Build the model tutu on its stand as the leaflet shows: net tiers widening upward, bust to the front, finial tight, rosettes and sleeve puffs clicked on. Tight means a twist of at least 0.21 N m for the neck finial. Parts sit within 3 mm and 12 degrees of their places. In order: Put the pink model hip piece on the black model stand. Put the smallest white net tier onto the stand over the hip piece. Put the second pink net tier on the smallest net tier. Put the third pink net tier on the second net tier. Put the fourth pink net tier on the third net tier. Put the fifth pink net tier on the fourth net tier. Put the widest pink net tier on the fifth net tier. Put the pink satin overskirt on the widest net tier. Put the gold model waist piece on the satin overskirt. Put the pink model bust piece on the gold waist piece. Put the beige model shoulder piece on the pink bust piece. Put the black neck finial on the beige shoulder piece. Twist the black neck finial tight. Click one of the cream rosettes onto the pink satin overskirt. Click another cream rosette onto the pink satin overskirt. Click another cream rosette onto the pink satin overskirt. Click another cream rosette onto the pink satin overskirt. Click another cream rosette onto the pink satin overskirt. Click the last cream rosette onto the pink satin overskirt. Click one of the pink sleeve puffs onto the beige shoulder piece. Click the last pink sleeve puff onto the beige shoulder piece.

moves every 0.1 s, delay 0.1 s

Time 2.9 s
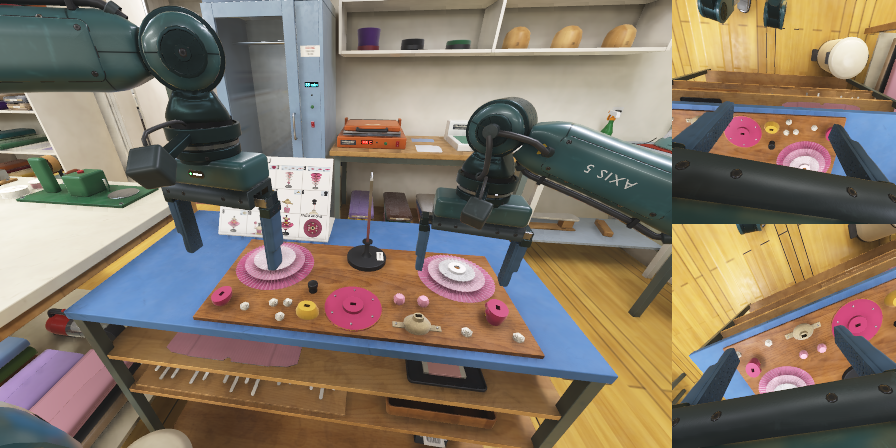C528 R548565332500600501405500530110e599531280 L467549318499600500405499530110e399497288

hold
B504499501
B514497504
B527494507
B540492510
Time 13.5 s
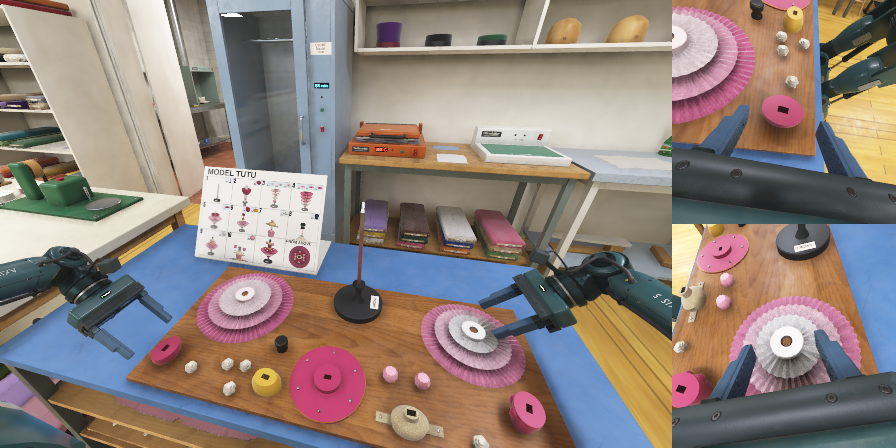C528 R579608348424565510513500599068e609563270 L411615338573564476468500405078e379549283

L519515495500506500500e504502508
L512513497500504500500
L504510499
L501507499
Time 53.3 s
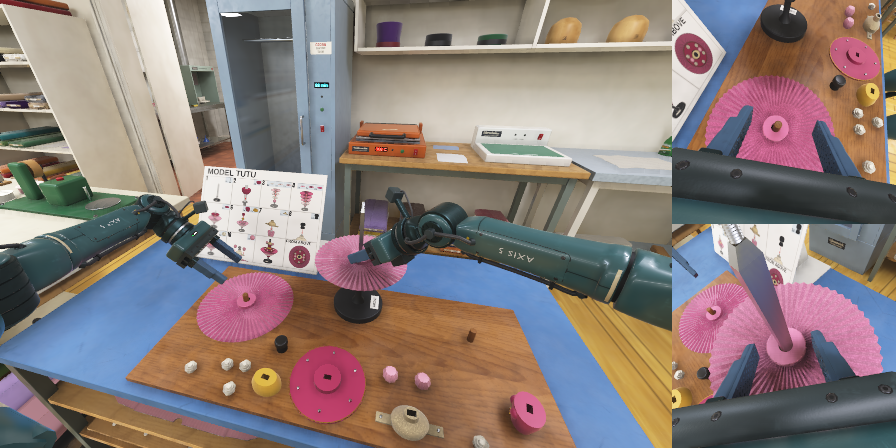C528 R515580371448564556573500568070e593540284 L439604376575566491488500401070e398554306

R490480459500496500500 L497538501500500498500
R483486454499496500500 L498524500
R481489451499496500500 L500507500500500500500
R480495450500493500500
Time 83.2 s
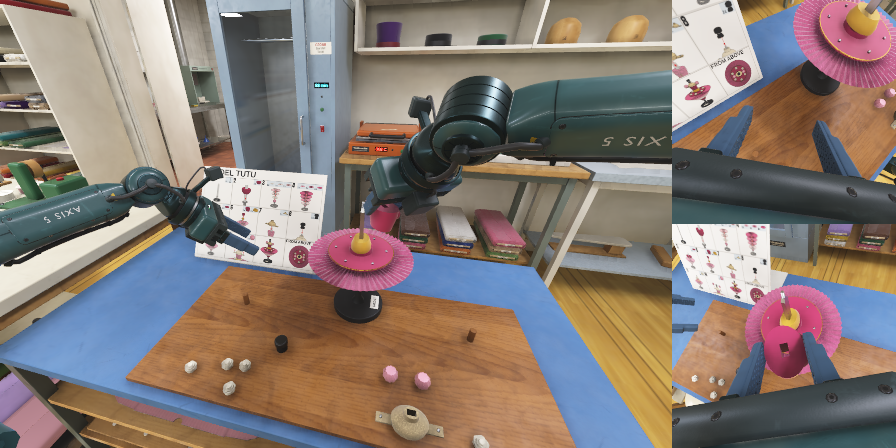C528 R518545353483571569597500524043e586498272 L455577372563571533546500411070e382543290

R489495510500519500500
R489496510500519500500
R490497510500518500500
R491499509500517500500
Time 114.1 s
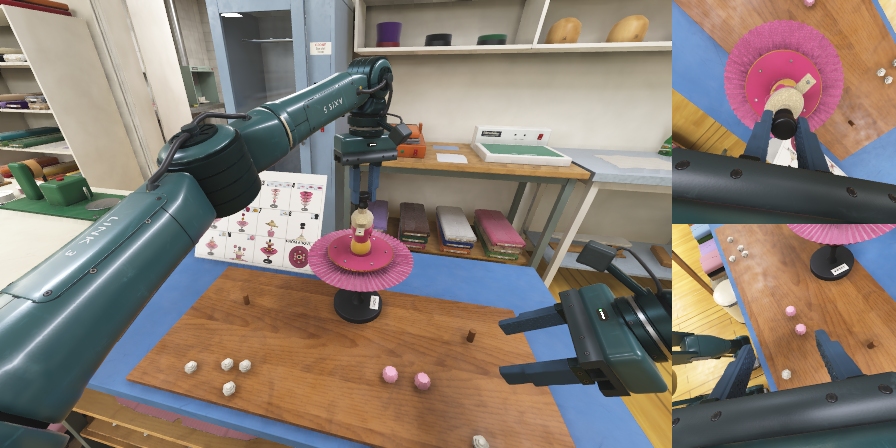C528 R557578308437571533546500589069e634536228 L515552374499600500401499486026e467521321

L500500500500555498500
L500500500500551498500
L500500500500531499500
L499500500500510499500
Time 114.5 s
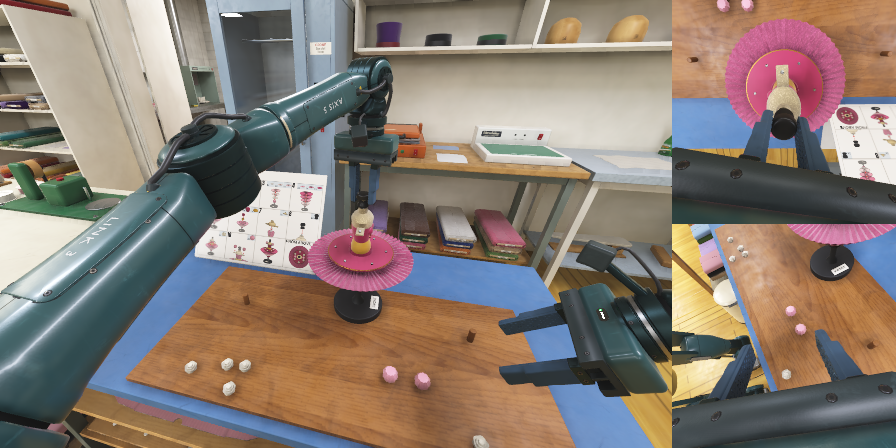C528 R557578308437571533546500589069e634536228 L515552374500600500415500552026e467521321

hold
hold
L500500500500500500515
L500500500500500500510
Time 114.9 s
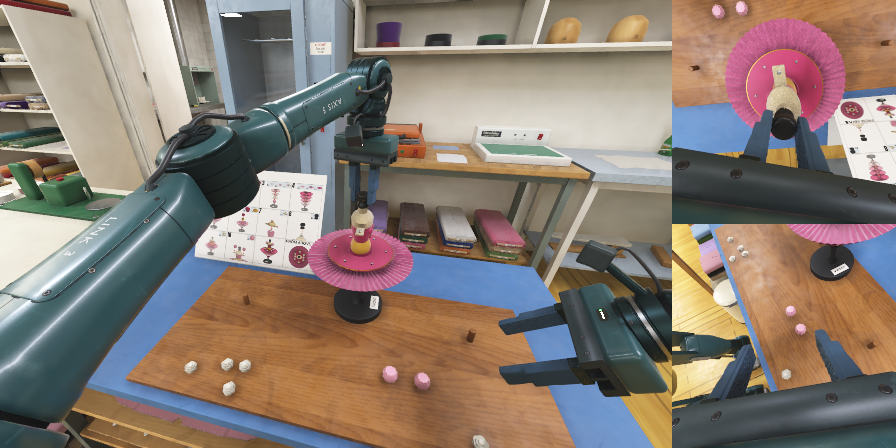C528 R557578308437571533546500589069e634536228 L515552374500600500415500553026e466521321

hold
hold
L500500500500496500500
L500500500499477500500
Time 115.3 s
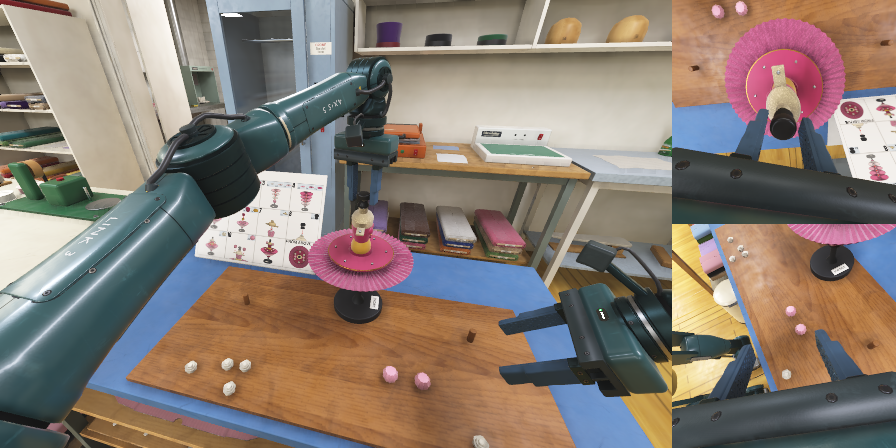C528 R557578308437571533546500589069e634536228 L515552374500600500415500553036e466521321

L500500500499457500500
L500500500500448501500
L500499500500445501500
L500499500500445500500
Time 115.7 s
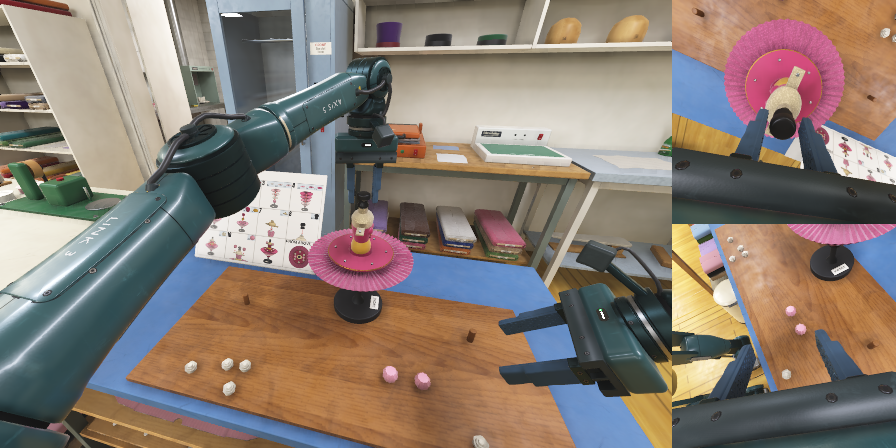C528 R557578308437571533546500589069e634536228 L514552374500600500400500491036e466521321

L500500500499446500500
L500500500499447501500
L501500500499446501500
L500500500500445501500
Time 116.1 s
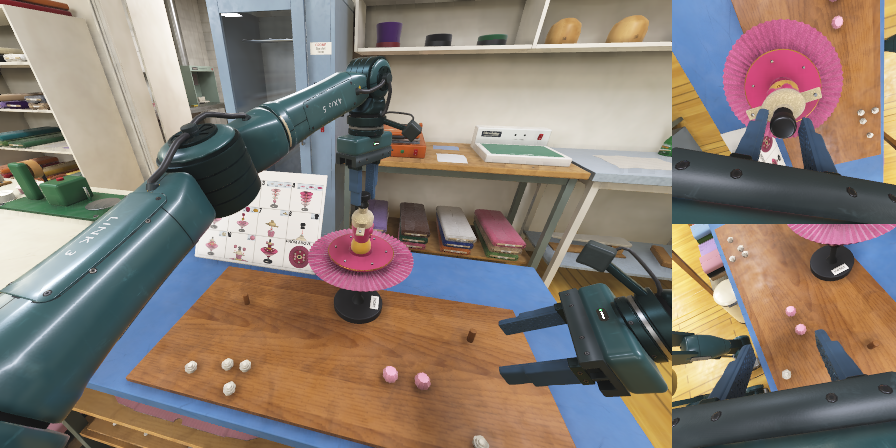C528 R557578308437571533546500589069e634536228 L515552374500600500440500420036e467520321

L500500500500445501500
L500500500500446500500
L500500500500446500500
L500500500499446501500
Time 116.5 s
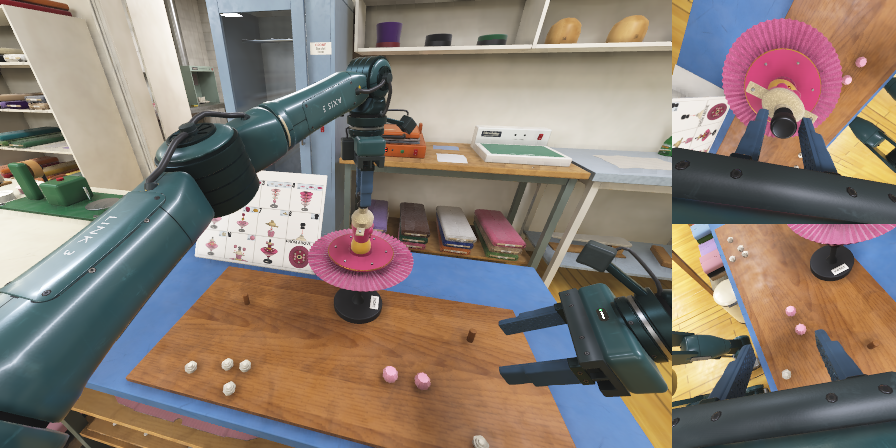C528 R557578308437571533546500589069e634536228 L515552374500600500519500402036e466520321

L500500500499446501500
L500500500500446501500
L500500500500446500500
L500500500499446500500
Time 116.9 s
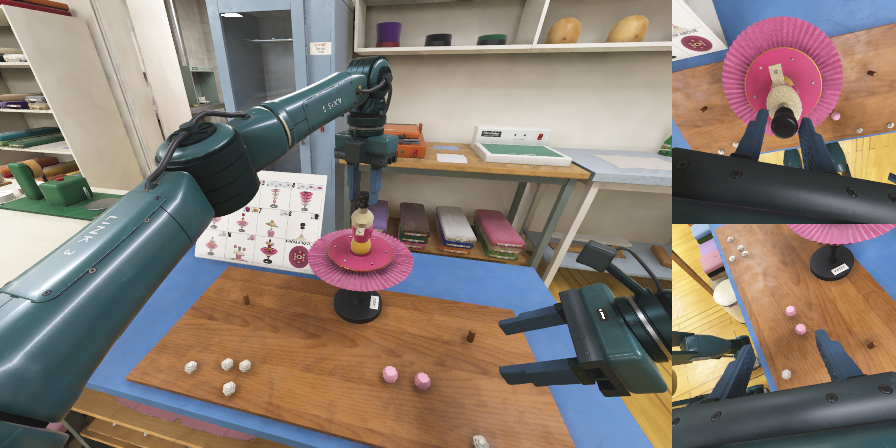C528 R557578308437571533546500589069e634536228 L515552374500600500590500457036e466520321

L500500500499446501500
L500500500499446501500
L500500500500446501500
L500500500500445501500
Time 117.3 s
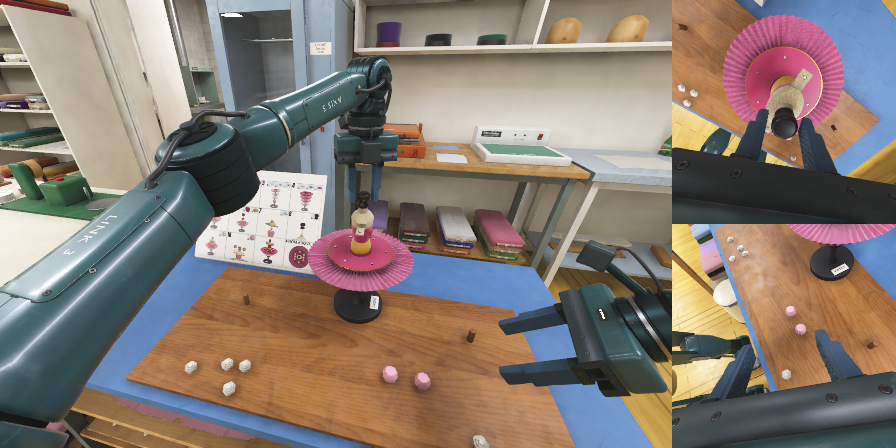C528 R557578308437571533546500589069e634536228 L515552374500600500593500537036e466520321

L500500500499445501500
L500500500499445500500
L500500500500446500500
L499500500499446501500
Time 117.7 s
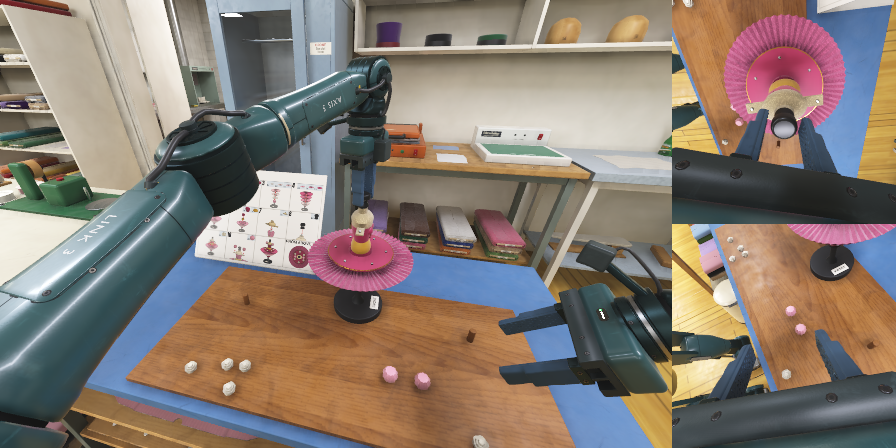C528 R557578308437571533546500589069e634536228 L515552374501600500535499594036e466520321

L500500500499446501500
L501500500499446501500
L500500500499450500500
L500500500500469500500
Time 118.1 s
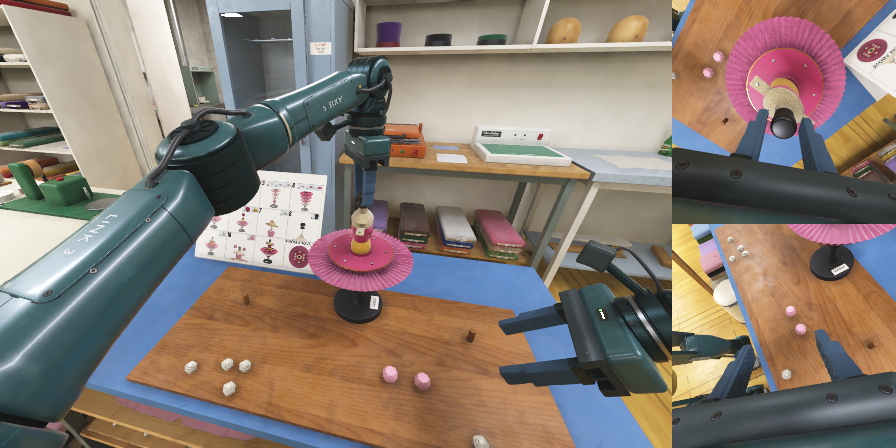C528 R557578308437571533546500589069e634536228 L515552374501600500456500590036e466520321

hold
hold
L500500500500500500464
hold
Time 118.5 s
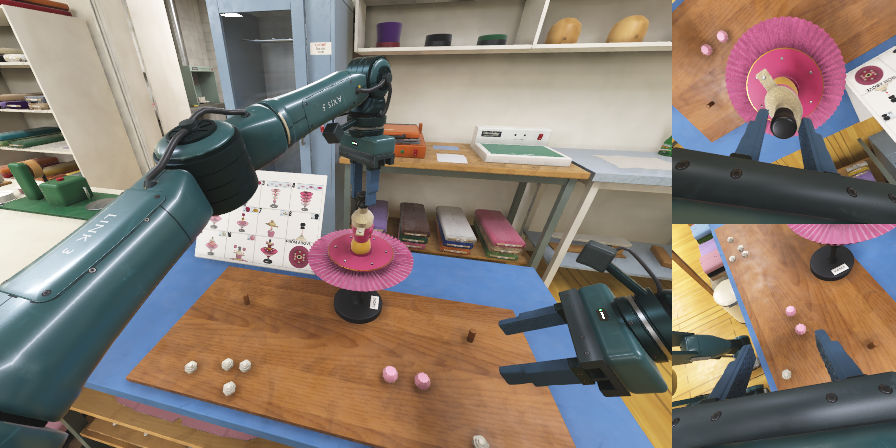C528 R557578308437571533546500589069e634536228 L515552374500600500447500585035e466519321

hold
hold
hold
hold
L500500500500523500500
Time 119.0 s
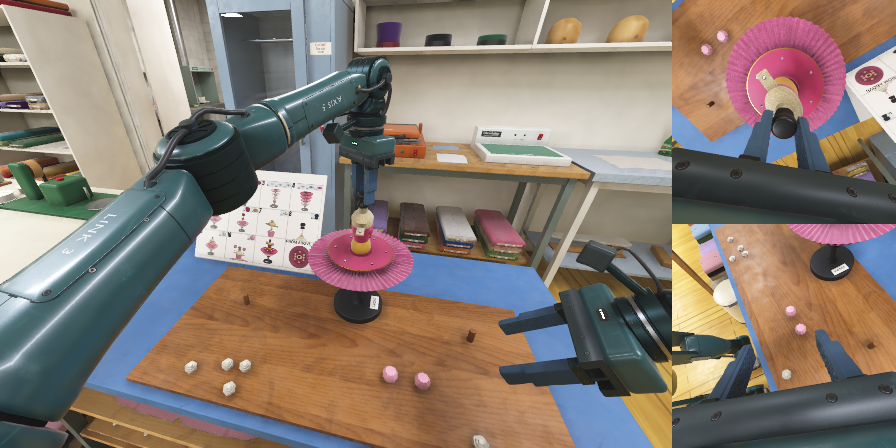C528 R557578308437571533546500589069e634536228 L515552374501600500447500585026e466519321

L500500500500547500500
L500500500501554499500
L500500500501554499500
L499500500501554499500
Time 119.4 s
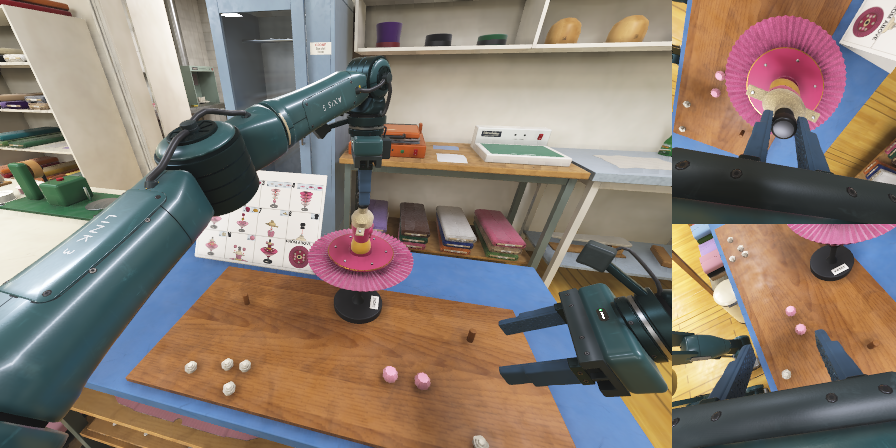C528 R557578308437571532546500589069e634536228 L515552374501600500520500598026e466520321

L500500500501555499500
L500500500501554499500
L500500500501554499500
L500500500501554499500
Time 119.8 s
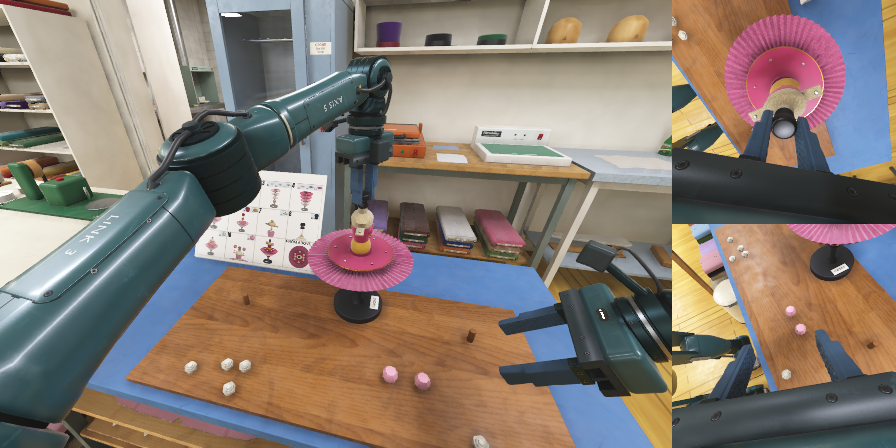C528 R557578308437571532546500589069e634536228 L515552374500600499581501559026e467520321

L500500500501554498500
L500500500501554498500
L500500500501554498500
L500500500501554498500
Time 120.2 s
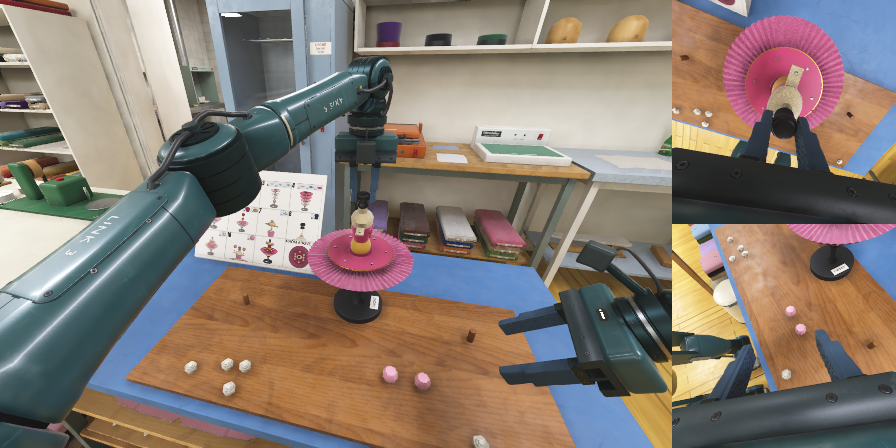C528 R557578308437571532546500589069e634536228 L515552374500600500595501470026e467520321

L500500500500554498500
L499500500500554499500
L499500500500554499500
L499500500500555499500
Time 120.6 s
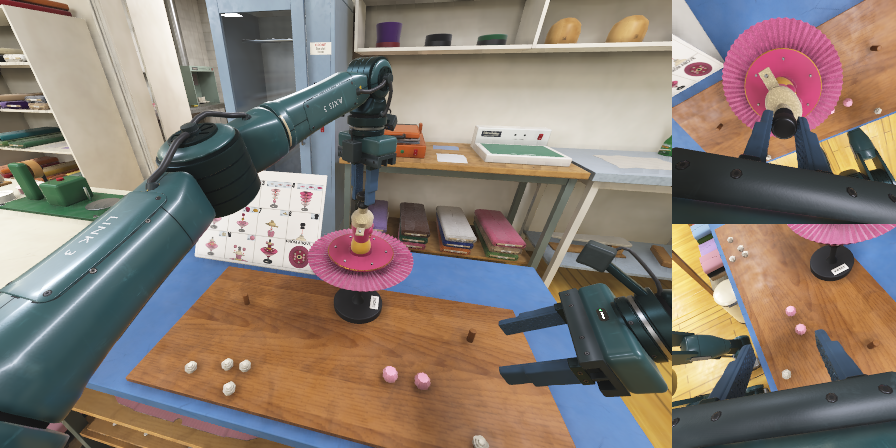C528 R557578308437571533546500589069e634536228 L515552374500600500542500409026e466520321

L499500500500554499500
L499500500500554499500
L499500500500554499500
L499500500501554499500
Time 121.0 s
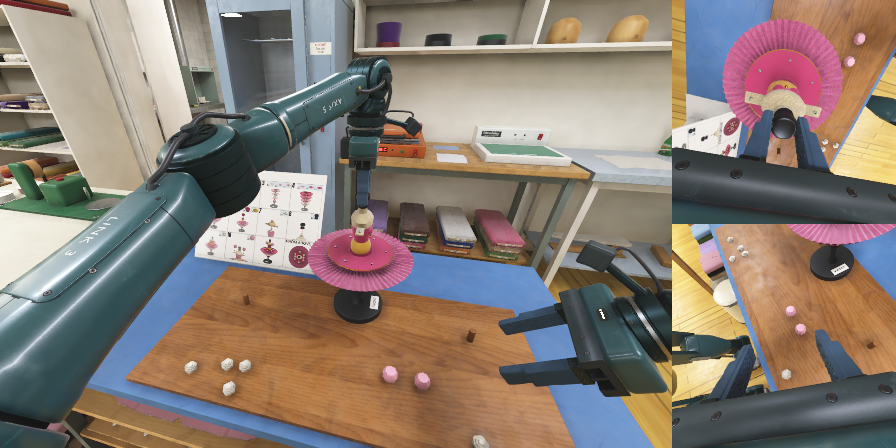C528 R557578308437571533546500589069e634536228 L515552374500600500461500408026e467521321

L499500500501554499500
L500500500501554499500
L500500500501554499500
L500500500501554499500
